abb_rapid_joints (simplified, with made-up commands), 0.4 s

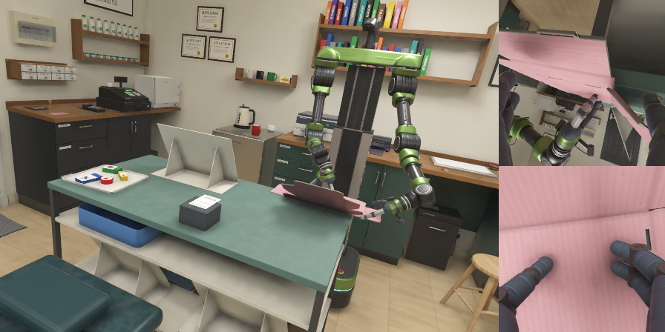R joints -18 8 88 30 -66 97, 587 -32 882, 39 -7 -92, -5 -100 6, 60, tips 0 -39 146, 12 37 147, -12 38 147. L joints 18 38 32 61 -75 150, 612 209 895, -34 -76 -55, 94 -29 -17, 126, tips 0 75 146, 12 -74 147, -12 -74 147. Torso joints 714. Base. Camera 2053 191 1439, -88 -37 -29, -41 90 12
T_ROB_R: MoveAbsJ [-18.0,8.3,88.3,29.8,-65.7,96.6], v10, fine, tool0;
T_ROB_R: g_MoveTo 59.7;
T_ROB_R: Set_thumb [0.0,-39.3,145.5];
T_ROB_R: Set_index [11.5,37.4,147.1];
T_ROB_R: Set_middle [-11.5,37.7,146.6];
T_ROB_L: MoveAbsJ [18.4,38.0,31.9,60.9,-74.8,150.1], v10, fine, tool0;
T_ROB_L: g_MoveTo 126.1;
T_ROB_L: Set_thumb [0.0,74.5,145.6];
T_ROB_L: Set_index [11.5,-74.1,146.5];
T_ROB_L: Set_middle [-11.5,-74.1,146.5];
Set_torso [713.6];
Set_base [0.0,0.0,0.0];

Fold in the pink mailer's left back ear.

T_ROB_R: MoveAbsJ [-18.6,8.6,86.1,28.9,-65.7,96.7], v30, fine, tool0;
T_ROB_R: g_MoveTo 75.3;
T_ROB_R: Set_thumb [0.0,-53.7,146.4];
T_ROB_R: Set_index [11.5,37.7,147.1];
T_ROB_R: Set_middle [-11.5,39.6,146.8];
T_ROB_L: MoveAbsJ [15.5,23.8,62.6,59.2,-82.6,165.8], v400, fine, tool0;
T_ROB_L: Set_thumb [0.0,74.7,145.5];
Set_torso [712.7];
Set_base [0.2,0.0,0.0];
